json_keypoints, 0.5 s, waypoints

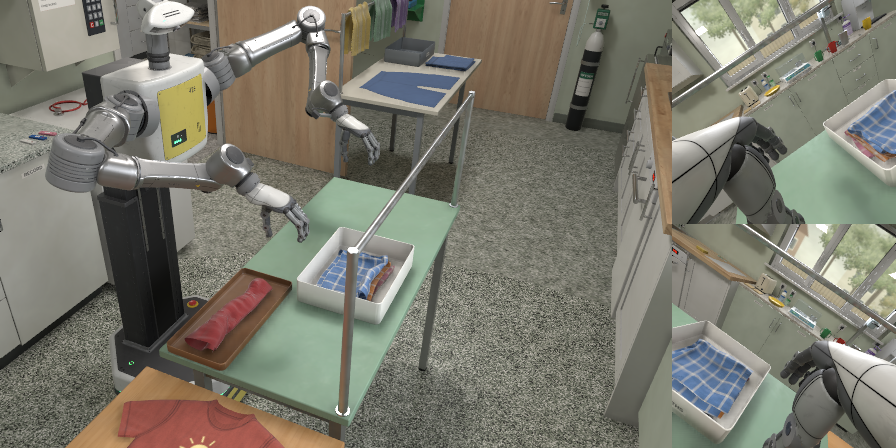R 610 -257 1063, 18 8 -98, 98 7 18, 79, tips 11 3 134, 25 98 135, 7 99 136, -12 99 131. L 609 247 1062, 17 -9 -98, -98 7 -18, 79, tips 11 -4 134, 24 -99 135, 7 -99 135, -12 -99 131. Base. Camera 1196 -1380 1847, -32 80 -51, 92 39 4
{"right": {"points": [588.4, -267.2, 1180.7, 560.8, -260.9, 1053.9, 658.2, -253.6, 1072.0], "thumb": [10.8, 3.0, 134.2], "index": [24.9, 98.5, 135.4], "middle": [6.7, 98.7, 135.7], "ring": [-11.7, 99.1, 131.1]}, "left": {"points": [588.7, 258.3, 1179.5, 560.8, 250.7, 1053.0, 657.9, 243.8, 1070.6], "thumb": [10.9, -3.6, 133.8], "index": [24.5, -98.8, 134.9], "middle": [6.7, -98.7, 135.0], "ring": [-11.6, -99.1, 131.4]}, "base": [0.0, 0.0, 0.000]}

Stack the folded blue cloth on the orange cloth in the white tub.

{"right": {"points": [580.6, -272.8, 1180.8, 552.3, -266.7, 1054.2, 649.9, -259.4, 1071.7], "thumb": [10.4, 3.2, 134.2], "index": [24.9, 98.7, 135.4], "middle": [6.7, 98.9, 135.7], "ring": [-11.7, 99.3, 131.1]}, "left": {"points": [582.6, 268.0, 1179.7, 554.2, 261.1, 1053.2, 651.3, 254.0, 1070.4], "thumb": [11.1, -4.0, 133.8], "index": [24.4, -98.1, 134.8], "middle": [6.6, -98.0, 135.0], "ring": [-11.6, -98.6, 131.3]}, "base": [0.0, 0.1, 0.000]}
